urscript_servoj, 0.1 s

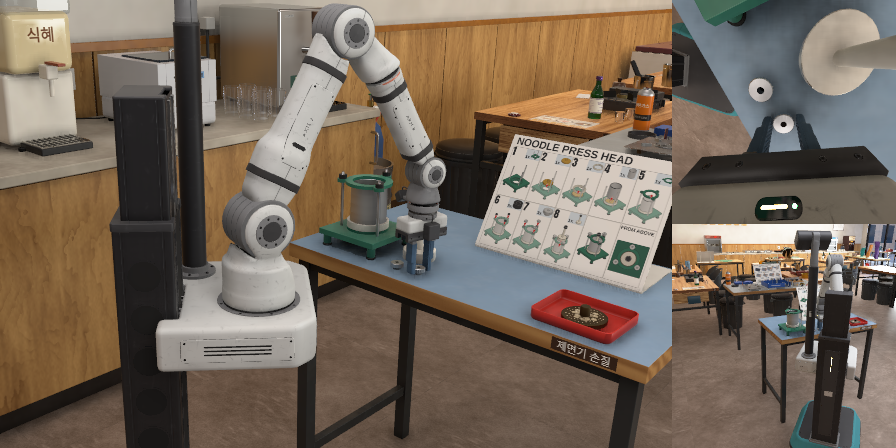R joints -25 21 128 0 31 -92, 423 171 18, 0 0 -100, 89 46 0, 34. Torso joints 392. Base. Camera 49 -1415 656, 11 94 -32, 99 -11 3
servoj([-0.4402, 0.3729, 2.2356, 0.0001, 0.5365, -1.6041])
rq_move(176)
set_torso([0.392])
set_base([0.000, 0.000, 0.0000])

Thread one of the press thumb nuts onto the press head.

servoj([-0.4402, 0.3741, 2.2353, 0.0003, 0.5358, -1.6042])
rq_move(255)
